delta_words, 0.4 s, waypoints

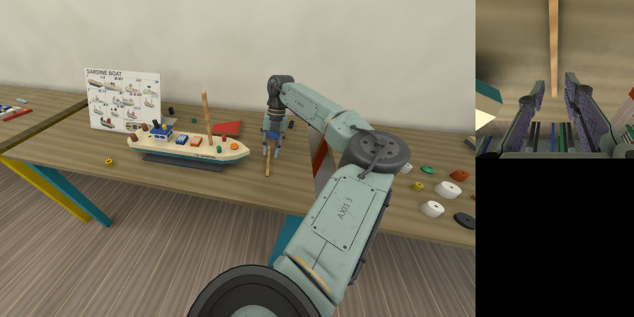R 133 461 519, -5 97 -26, 98 0 -18, 30. Base. Head 12 44. Camera 1333, 0 70 72, 100 0 0

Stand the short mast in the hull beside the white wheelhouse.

R left 2 down 48 near 15 ccw 1 B500500500
